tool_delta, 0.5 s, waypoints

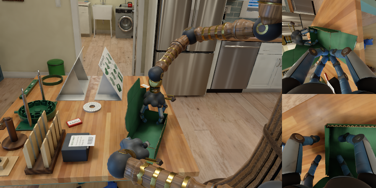R 110 711 1029, 3 100 2, -87 4 -50, 89, tips 0 -54 179, 54 0 179, 0 54 178, -55 0 179. L 22 652 688, 21 55 81, 59 59 -55, 13, tips 0 16 178, 16 0 178, 0 -16 178, -16 0 178. Base. Camera 748, 2 48 88, 100 -5 0

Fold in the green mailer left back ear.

R510511514500496499501t500500500i500500500m500500500r500500500 L478485508501502500501t500501500i501500500m500499500r499500500 B500500500
